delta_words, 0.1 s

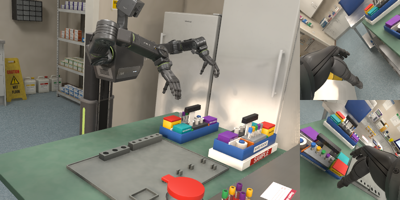R 134 359 1440, -1 100 1, 69 1 -72, 81, tips 13 -10 103, 18 89 104, 3 90 105, -11 90 102, -23 85 87. L 385 323 1864, 0 100 0, -82 0 58, 81, tips 13 10 103, 18 -89 104, 3 -90 105, -11 -90 102, -24 -88 86. Base. Camera 552, 2 27 96, 100 -9 0

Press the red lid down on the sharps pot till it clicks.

done
